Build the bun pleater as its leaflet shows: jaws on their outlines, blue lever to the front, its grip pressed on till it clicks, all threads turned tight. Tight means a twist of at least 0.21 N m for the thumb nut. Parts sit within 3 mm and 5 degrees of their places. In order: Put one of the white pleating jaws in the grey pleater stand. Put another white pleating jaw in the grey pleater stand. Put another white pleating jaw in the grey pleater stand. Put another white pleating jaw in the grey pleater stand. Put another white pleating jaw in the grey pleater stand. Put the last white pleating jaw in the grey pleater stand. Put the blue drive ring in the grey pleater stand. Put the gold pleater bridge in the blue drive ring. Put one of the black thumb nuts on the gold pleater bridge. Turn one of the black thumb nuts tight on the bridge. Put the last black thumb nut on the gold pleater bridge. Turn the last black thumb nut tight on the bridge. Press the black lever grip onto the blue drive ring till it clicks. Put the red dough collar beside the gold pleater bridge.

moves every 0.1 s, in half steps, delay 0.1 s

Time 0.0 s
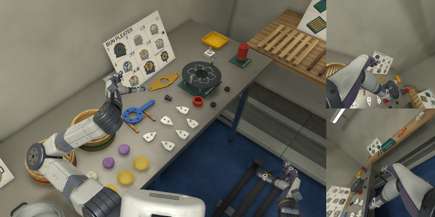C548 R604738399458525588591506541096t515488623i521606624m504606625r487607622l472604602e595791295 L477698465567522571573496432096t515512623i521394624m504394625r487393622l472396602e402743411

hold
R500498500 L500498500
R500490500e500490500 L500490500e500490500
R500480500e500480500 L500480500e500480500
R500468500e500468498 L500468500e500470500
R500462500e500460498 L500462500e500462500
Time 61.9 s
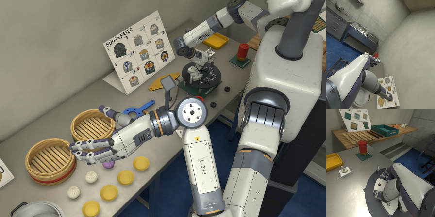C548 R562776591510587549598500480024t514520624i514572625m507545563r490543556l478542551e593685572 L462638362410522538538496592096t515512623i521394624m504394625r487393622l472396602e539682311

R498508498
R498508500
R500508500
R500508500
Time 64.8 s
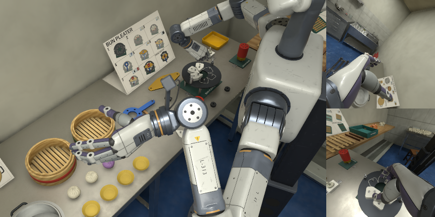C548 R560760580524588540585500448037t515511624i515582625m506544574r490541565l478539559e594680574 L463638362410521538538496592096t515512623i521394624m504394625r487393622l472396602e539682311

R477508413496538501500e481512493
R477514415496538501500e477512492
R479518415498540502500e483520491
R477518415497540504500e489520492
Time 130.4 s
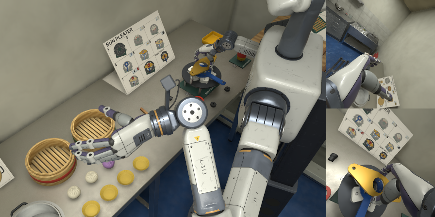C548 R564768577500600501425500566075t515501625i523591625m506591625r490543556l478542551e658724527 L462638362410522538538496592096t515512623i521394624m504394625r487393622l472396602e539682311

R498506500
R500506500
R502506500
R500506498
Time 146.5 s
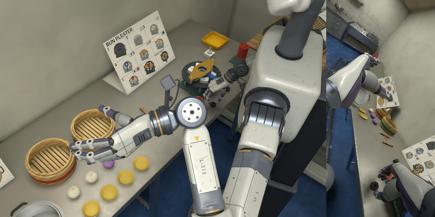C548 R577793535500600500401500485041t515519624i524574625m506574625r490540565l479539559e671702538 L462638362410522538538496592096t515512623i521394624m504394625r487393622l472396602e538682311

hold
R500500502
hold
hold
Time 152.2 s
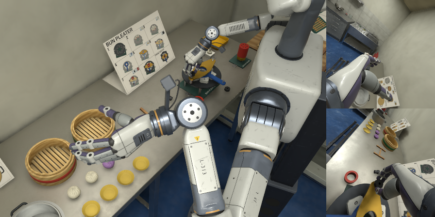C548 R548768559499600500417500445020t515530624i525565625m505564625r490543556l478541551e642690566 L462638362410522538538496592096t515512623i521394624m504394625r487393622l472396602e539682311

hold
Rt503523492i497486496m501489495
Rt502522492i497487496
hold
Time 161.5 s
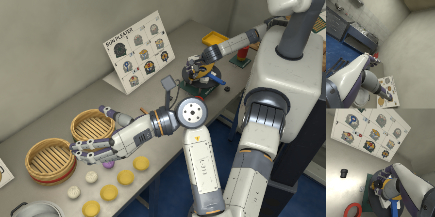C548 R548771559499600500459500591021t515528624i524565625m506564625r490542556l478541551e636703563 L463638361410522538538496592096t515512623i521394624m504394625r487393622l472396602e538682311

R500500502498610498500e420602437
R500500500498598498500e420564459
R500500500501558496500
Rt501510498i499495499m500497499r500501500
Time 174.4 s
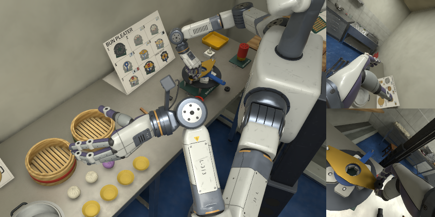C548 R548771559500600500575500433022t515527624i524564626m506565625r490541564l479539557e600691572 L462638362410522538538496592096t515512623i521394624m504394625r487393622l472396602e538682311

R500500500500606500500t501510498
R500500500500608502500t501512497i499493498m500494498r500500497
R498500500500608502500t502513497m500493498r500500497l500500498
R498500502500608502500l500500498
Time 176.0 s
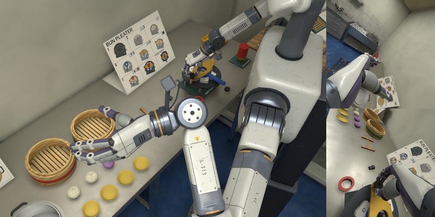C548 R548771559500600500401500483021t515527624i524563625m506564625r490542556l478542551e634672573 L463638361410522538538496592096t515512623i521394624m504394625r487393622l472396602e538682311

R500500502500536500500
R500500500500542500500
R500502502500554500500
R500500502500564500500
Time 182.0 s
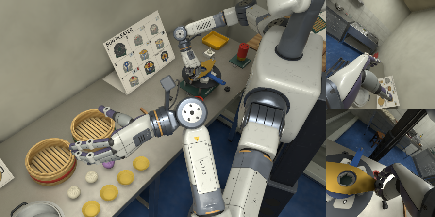C548 R548771559500600500546500411022t514528624i524564625m506565625r490540561l479539556e603688573 L462638362410522538538496592096t515512623i521394624m504394625r487393622l472396602e538683311

R500500500500608500500t502514496i498492498m500493497r500500497l500500498
R500500500500608502500l500500498
R500500500500608502500t503514496l500500498e575456503
R500500500500608502500r500501498l500501498
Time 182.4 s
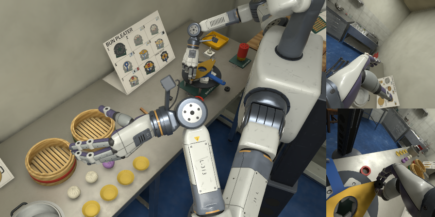C548 R548771559501600500473500404022t514528624i524564625m506565625r491540558l479540553e618684574 L462638362410522538538496592096t515512623i521394624m504394625r487393622l472396602e538683311

R500500500500608502500i499492498m500493498
R500500500500588502500
R500500500500564500500r499502499l500501499
R500500500500546500500
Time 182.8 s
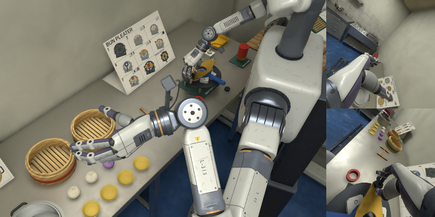C548 R548771559500600500418500442022t515528624i524564625m506565625r491541557l479541551e630675574 L463638361410521538538496592096t515512623i521394624m504394625r487393622l472396602e539683311

R500500500502542500500
R500500500502542500500
R500500500500540500500
R500500500500536500500
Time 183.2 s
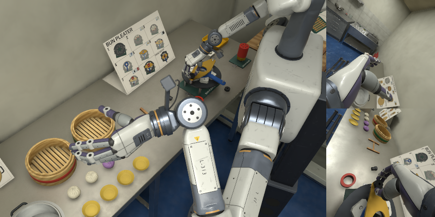C548 R548771559500600500405501469022t515528624i524564625m506565625r490542556l478541551e633672574 L462638362410522538538496592096t515512623i521394624m504394625r487393622l472396602e539682311

R500500500500534500500
R500500500500534500500
R500500500500534500500
R500500500500534500500
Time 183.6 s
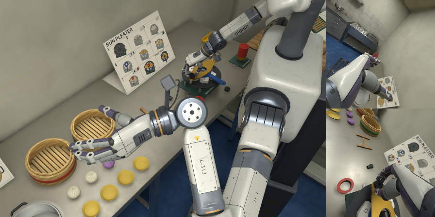C548 R548771559500600500400500493021t515528624i524564625m506565625r490542556l478541551e634671574 L462638362410522538538496592096t515512623i521394624m504394625r487393622l472396602e538682311

R500500500500538500500
R500500500500552500500
R500500502500566500500
R500500502500578500500
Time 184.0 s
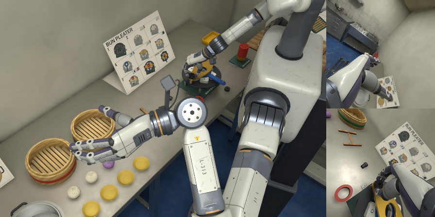C548 R548771559501600500403501524021t515528624i524564625m506565625r490542556l478541551e634672573 L462638362410522538538496592096t515512623i521394624m504394625r487393622l472396602e539682311

R500500502500590500500
R498500502500602500500
R500500502500608500500e450570495
R500500502500608500500
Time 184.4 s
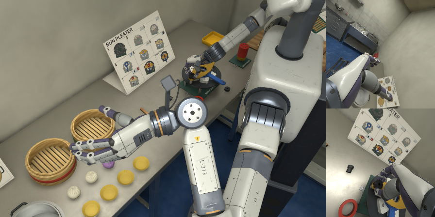C548 R548771559500600499438500578022t515527624i524564625m506564625r490542556l478541551e630681573 L463638362410522538538496592096t515512623i521394624m504394625r487393622l472396602e538682311

R500500502500608498500
R500500500500608498500
R500500500500608498500
R500500500500594498500
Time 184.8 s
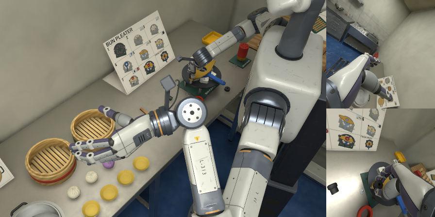C548 R548771559499600500509500600022t515527624i524563625m506564625r490542556l478541551e619697570 L462638362410522538538496592096t515512623i521394624m504394625r487393622l472396602e538682311

R500500500498558498500e462532485
Rt502510498i499496499m500496499
R500500500500498498500t500502500i500499500m500499500
R500500500500480500500t500498500i500502500m500501500
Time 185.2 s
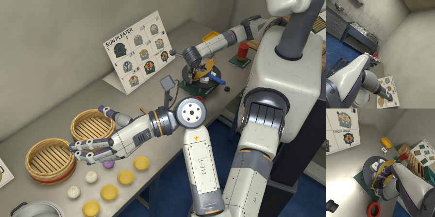C548 R548771559500600500542500591022t515527624i524563625m506564625r490542556l478541551e612704567 L462638362410522538538496592096t515512623i521394624m504394625r487393622l472396602e538682311

R498500502500442500500t500497500i500504500m500504500
R498500502500408500500t500495500i500507500m500506500r500500501l500500501
R500500500500390500500t500495500m500506500r500500503l500499503
R502500498498386500500i499504500r500499504
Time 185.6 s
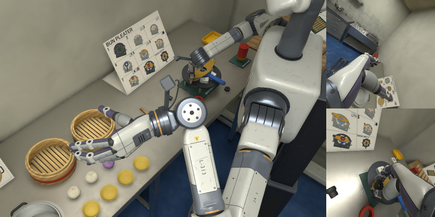C548 R547771559500600500498500600032t515522624i524569626m506569625r490542557l478541551e617699569 L462638362410522538538496592096t515512623i521394624m504394625r487393622l472396602e538682311

R502500498500386500500t500501500r500498507l501498506
R500500498500386500500r500499505l500500504
R500500498498386502500l500500503
R500500498498394502500r500500502l500500502
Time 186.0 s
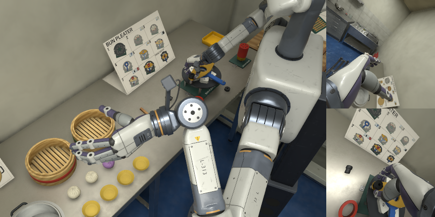C548 R547771559501600501426500568034t515522624i523571626m506572625r490540563l478540557e629683573 L463638362410521538538496592096t515512623i521394624m504394625r487393622l472396602e538683311

R500498500500416502500r500500502l501499502
R500498500500438502500l501499502
R502500500498450500500
R500500500498452500500r500500501
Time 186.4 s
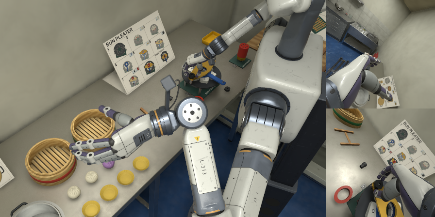C548 R548771559500600500402500518034t515522624i523571626m506572625r490540565l479539559e634673573 L463638362410522538538496592096t515512623i521394624m504394625r487393622l472396602e538683311

R500500502498456500500
R498500502500462502500
R500500502500466502500
R500500500500466500500
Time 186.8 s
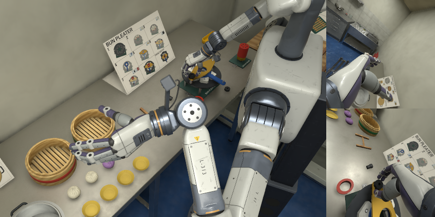C548 R548771559500600500401500489034t515522624i523571626m506572625r490540566l479539560e634672574 L462638362410522538538496592096t515512623i521394624m504394625r487393622l472396602e538682311

R500500500500466500500
R500500498500466500500e489498504
R500500498500466500500
R498498500500458500500
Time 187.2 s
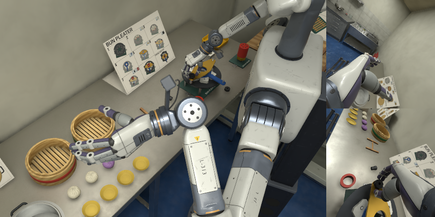C548 R548771559500600500406500466034t515522624i523571626m506572625r490540566l479539560e633672574 L462638362410522538538496592096t515512623i521394624m504394625r487393622l472396602e538682311

R500502498500444500500
R500500498500434502500
R500500498500422500500
R500500500500406500500
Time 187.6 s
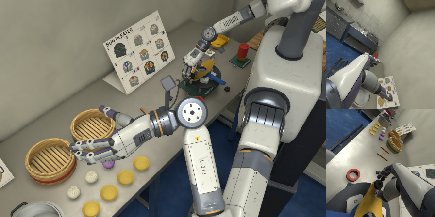C548 R548771559500600500427500432034t515522624i523571626m506572625r490540566l479539560e629674574 L463638362410522538538496592096t515512623i521394624m504394625r487393622l472396602e538682311

R498500500500394500500
R498500500500390500500
R500500500500388498500
R502500502500386498500
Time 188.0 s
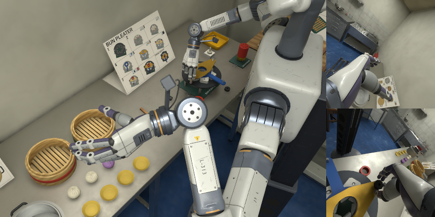C548 R548771559499600500492499400034t515522624i523571626m506572625r490540566l479539560e618683575 L462638362410522538538496592096t515512623i521394624m504394625r487393622l472396602e538682311

R500500502502386498500e418522492
R500502502502386498500
R500500502502406498500t500505500i500495500m500495500
R500500502502442498500
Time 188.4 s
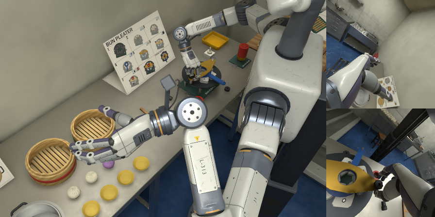C548 R548771559499600499565499424034t515522624i523571626m506572625r490540566l479539560e602688573 L462638362410522538538496592096t515512623i521394624m504394625r487393622l472396602e539682311

R500500502502476498500t500505500i500495500m500495500
Rt500499500i500494500m500495500
R502502500i500494500m500495500
R502502500502500500500i500499500m500495500
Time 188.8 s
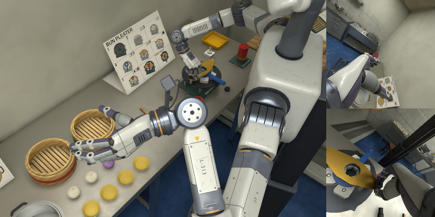C548 R548771559500600499577499437025t515525625i524565626m506565626r490540566l479539560e598689572 L463638362410522538538496592096t515512623i521394624m504394625r487393622l472396602e539682311

Rt500505499i500498499m500499499
Rt501511498i499496498m500498498r500500498l500500498
R500502502500504500500t501512497i499494498m500496497r500500497
R500500502500540500500l501500497
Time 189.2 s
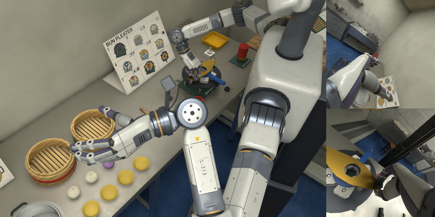C548 R548771559500600500577500437023t515526624i524564625m506564625r490540565l479539559e598689572 L462638361410522538538496592096t515512623i521394624m504394625r487393622l472396602e539683311

R500500500500580500500t501509498r500500497l501501497
R500500500500606500500t501510498r500500497e561482511
R500500500500612502500t502511497i499493498m499494498l501500498
R500500500500612502500t502513497r500500497l500500498
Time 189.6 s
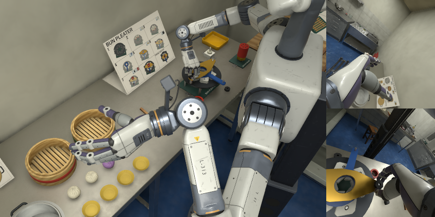C548 R548771559501600500532500405022t514527624i524564625m507564625r490540561l479540555e605688573 L462638362410522538538496592096t515512623i521394624m504394625r487393622l472396602e539683311

R500500500500612502500t503514497i499492498m499493498l500500498
R500500502500612500500r500501497l500500498
R500500502500610502500m500494498r500501497l500501498
R500500502500602502500
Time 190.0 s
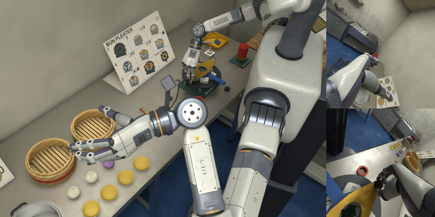C548 R548771559501600501456501410022t515527624i524564625m506564625r490541559l479540553e621681575 L463638362410521538538496592096t515512623i521394624m504394625r487393622l472396602e538683311

R500500502500594502500
R500502502500580500500r500501499l500501499
R500500500500560502500
R500500500500542502500
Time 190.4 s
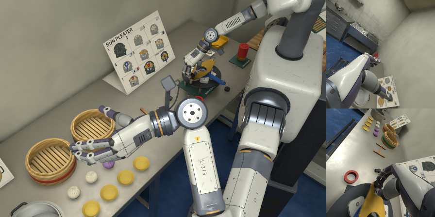C548 R548771559501600500412501453021t515527624i524564625m506563625r490542557l478541551e631674574 L463638361410521538538496592096t515512623i521394624m504394625r487393622l472396602e538683311

R500500500500534500500r499501499
R500500500500534500500
R500500500500534500500
R500500500500534500500
